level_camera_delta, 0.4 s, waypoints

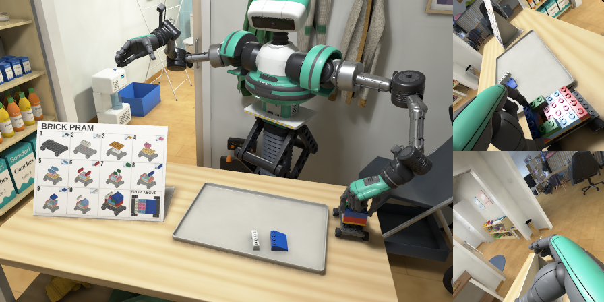R -299 296 1171, 6 34 -94, -100 3 -5, 96, tips 15 -12 123, 21 106 124, 4 106 125, -13 107 122, -28 104 102. L 392 635 801, 1 100 1, 98 -1 -20, 38, tips 16 -11 124, 15 -84 125, 6 -45 63, -10 -43 56, -22 -42 51. Camera 732, 1 48 88, 100 -2 0

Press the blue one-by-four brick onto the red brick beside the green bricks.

R500500498500502500500 L500516500500500500484t502470495i502528495m500500500r500500500l501502502
